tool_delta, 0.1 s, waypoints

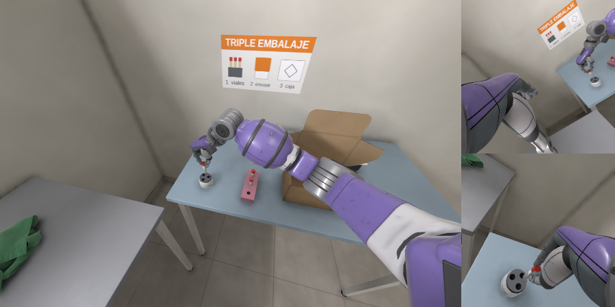R -103 418 408, 0 100 0, -86 0 51, 4, tips 15 33 124, 16 58 126, 7 45 62, -10 43 55. L -428 177 131, 5 97 25, -22 25 -94, 96, tips 15 12 123, 21 -106 124, 4 -106 125, -13 -107 122. Base. Camera 530, 0 67 74, 100 0 0

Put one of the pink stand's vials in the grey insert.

R500506508499500501496t501511496i502488496m500500500r500500500 L500500501501501500500 B500500499
